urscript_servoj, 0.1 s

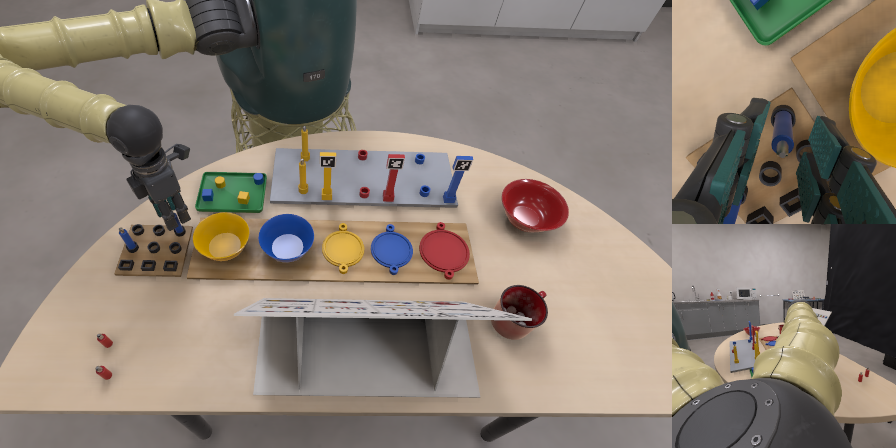R joints 145 83 43 129 -81 -93 -65, 512 -433 83, 0 0 -100, 95 32 0, 34. Torso joints 415. Camera 1148 -331 827, -53 24 -81, 36 93 4
servoj([2.5324, 1.4569, 0.7499, 2.2542, -1.4110, -1.6226, -1.1342])
rq_move(179)
set_torso([0.415])

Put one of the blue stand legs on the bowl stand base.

servoj([2.5244, 1.4618, 0.7407, 2.2570, -1.4256, -1.6103, -1.1355])
